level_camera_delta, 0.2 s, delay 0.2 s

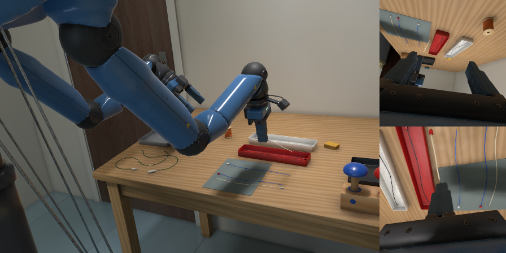R 184 488 1096, 9 99 10, -46 13 -88, 0. L -27 406 1280, 65 71 -26, 39 -2 92, 94. Camera 597, -4 36 93, 99 12 0

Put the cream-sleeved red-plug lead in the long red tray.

R531508537499496500501 L500500500500500500500
